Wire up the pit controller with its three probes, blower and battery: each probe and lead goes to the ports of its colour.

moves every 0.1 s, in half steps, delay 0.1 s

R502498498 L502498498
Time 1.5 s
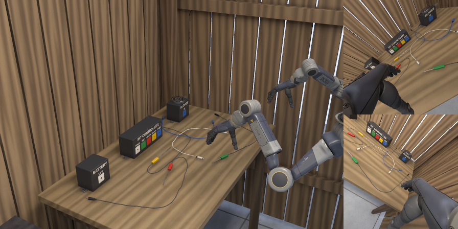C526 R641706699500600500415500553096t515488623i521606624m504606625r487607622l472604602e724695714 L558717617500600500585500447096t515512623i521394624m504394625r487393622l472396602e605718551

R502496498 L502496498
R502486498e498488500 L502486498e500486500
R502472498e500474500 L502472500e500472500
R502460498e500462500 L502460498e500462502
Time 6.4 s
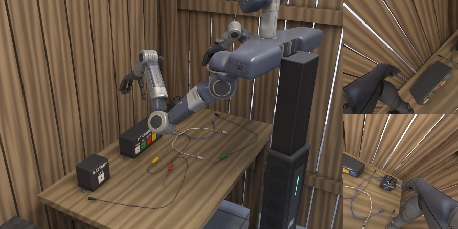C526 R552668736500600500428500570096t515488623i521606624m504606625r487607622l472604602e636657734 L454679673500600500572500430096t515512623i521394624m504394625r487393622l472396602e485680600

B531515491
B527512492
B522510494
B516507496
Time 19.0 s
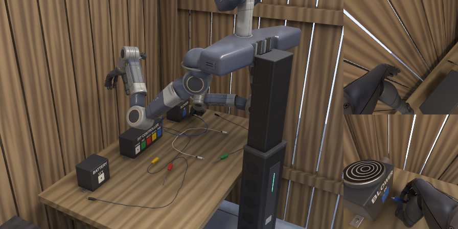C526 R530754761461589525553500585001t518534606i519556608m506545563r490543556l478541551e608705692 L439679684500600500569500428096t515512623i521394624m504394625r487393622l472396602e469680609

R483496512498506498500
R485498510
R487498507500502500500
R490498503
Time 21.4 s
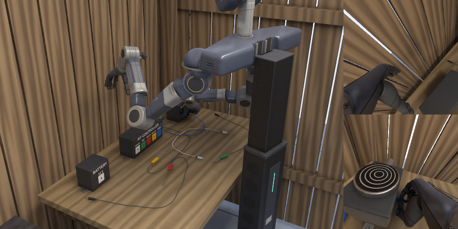C526 R523753765466590526560500580000t516536606i518556609m506545563r490543556l478541551e597700705 L439679684500600500569500428096t515512623i521394624m504394625r487393622l472396602e469680609

R506500497505492506500
hold
Rt504522485i505478484r500500499l500501499
Rt503518488i504482487m500501499r500501498
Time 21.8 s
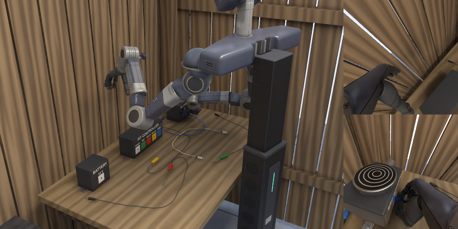C526 R524754765462588527556500583000t517536606i518556609m506545563r490543556l478542551e601702701 L439679684500600500569500428096t515512623i521394624m504394625r487393622l472396602e469680609

Rt502514492i503486491m500501498l500501498
Rt502511494i503488493l500500499
Rm500499500
R504498498t501511493m500500501r500500501l500500501
R506500497
Rt501513492i503487492m500500501
Rt501515490i503485490
Rt502518489i504483488l501499500
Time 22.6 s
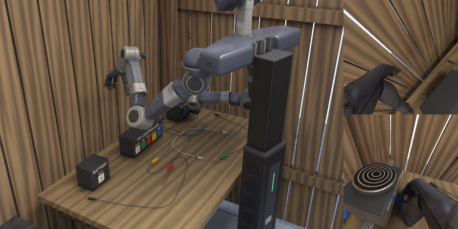C526 R524754765462588527556500583000t517535606i519556609m506545562r490544556l478542550e602702701 L439679684500600500569500428096t515512623i521394624m504394625r487393622l472396602e469680609

Rt502520487i504481486
Rt502521486i504480485 Lm500501500
Li498500500m500515500r500508501l500501501
Li496500500m500547485r500538496l502520507
Li495500500m501555465r502563471l505552498
Lm502541453r502553450l507562471
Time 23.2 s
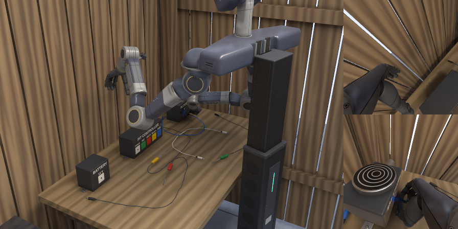C526 R524754765462588527556500583000t517535606i519556609m506545562r490544556l478542550e602702701 L439679684500600500569500428092t515512623i519394624m504415623r487408623l472401605e469680609

Li498500500m502517465r502525452l505540452
Lr501504474l502513464
Ll500500483
Lr500500498
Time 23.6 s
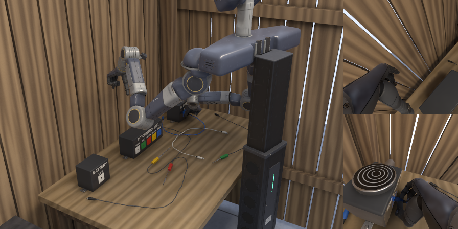C526 R524754765462588527556500583000t517535606i519556609m506545562r490544556l478542550e602702701 L439679684500600500569500428072t515512623i515395624m506456575r490460568l478462564e469680609

Rt501511494i502489494 L512504503500504500500t500492501i500508501m500500499r500500498l500499497
Rt501500500i500499500 L531516507500508496500t500488501i500511501
R504498498t500498500i500501500 L554528515501514494500t500487501i500512501
Rt499497500i499503500 L570536519501520492500t500489497i500513491
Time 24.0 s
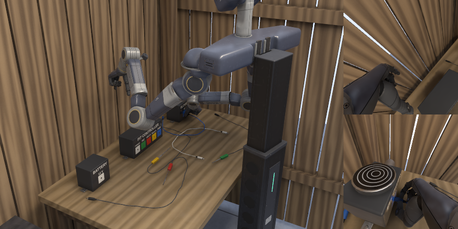C526 R524754765462588527557500582001t518534607i519556609m506545562r490544556l478542550e602702700 L443681685502600500566498425057t515503624i515404625m506457574r490460566l478461560e471682609

R508488495t499496500i499504499 L579542524501522492500t500489491i500514486l501500500
R517468490t499493500i498509499m500499503r500499502l500499501e517504492 L583544526501524490500t501487483i501512484
R529456489500492502500t500496500m500499506r500498505l500499503e532508479 L587546525501526490500i501510491
R538454494500480500500r500499503l501498506e542514458 L589546525501526490500t500489491i501510496
